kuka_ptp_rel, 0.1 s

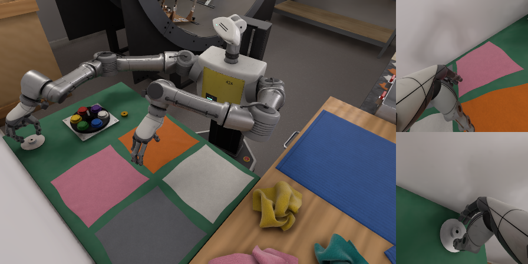R joints 74 67 -57 70 64 -73 45, 796 -531 862, 0 0 -100, 91 -42 0, 44, tips 14 21 134, 25 81 136, 7 81 135, -11 44 71. L joints 104 33 -69 85 -108 88 -106, 624 -72 905, 0 0 -100, -100 0 0, 104, tips 9 10 133, 25 -112 135, 7 -113 135, -11 -113 131. Torso joints 456. Base. Camera 1041 351 1593, -62 -32 -71, -50 86 6

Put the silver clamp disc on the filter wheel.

R: PTP_REL {A1 -0.35, A2 -0.04, A3 0.01, A4 0.11, A5 -0.16, A6 0.27, A7 0.17}
R: GRIP(44.0)
